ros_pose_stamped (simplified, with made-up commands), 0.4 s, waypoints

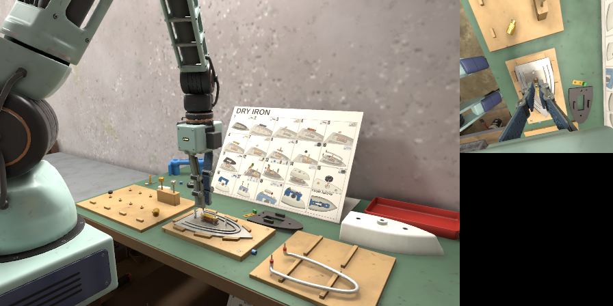R 417 36 920, 0 0 -100, 100 4 0, 12. Base. Camera -108 -480 1204, 75 62 -23, 63 -78 -2
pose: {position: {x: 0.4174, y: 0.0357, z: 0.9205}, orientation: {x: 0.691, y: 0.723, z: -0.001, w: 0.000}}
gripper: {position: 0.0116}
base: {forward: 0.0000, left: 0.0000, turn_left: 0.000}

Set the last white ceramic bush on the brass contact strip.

pose: {position: {x: 0.4174, y: 0.0366, z: 0.9158}, orientation: {x: 0.691, y: 0.723, z: -0.001, w: 0.000}}
gripper: {position: 0.0000}
